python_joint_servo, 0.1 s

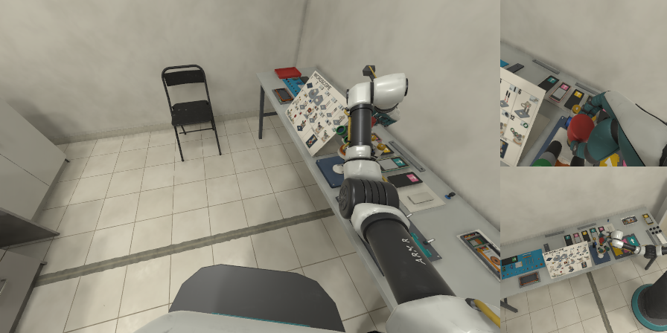R joints 57 8 58 -20 -81 65, 689 -380 301, 29 12 -95, 39 -92 1, 39, tips 15 19 124, 24 72 125, 7 73 125, -10 43 56, -22 42 51. Torso joints 385. Base. Camera 79 4 723, 64 7 -77, 10 -99 0
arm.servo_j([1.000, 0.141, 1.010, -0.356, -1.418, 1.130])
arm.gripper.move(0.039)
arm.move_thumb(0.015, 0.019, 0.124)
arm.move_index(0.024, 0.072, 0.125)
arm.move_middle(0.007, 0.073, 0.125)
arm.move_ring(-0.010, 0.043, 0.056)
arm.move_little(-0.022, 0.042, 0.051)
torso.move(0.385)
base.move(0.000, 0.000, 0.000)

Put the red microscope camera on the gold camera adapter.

arm.servo_j([1.008, 0.141, 0.997, -0.358, -1.421, 1.127])
arm.gripper.move(0.024)
arm.move_thumb(0.016, 0.037, 0.120)
arm.move_index(0.023, 0.063, 0.123)
arm.move_middle(0.006, 0.064, 0.123)
arm.move_ring(-0.010, 0.042, 0.056)
arm.move_little(-0.021, 0.042, 0.051)
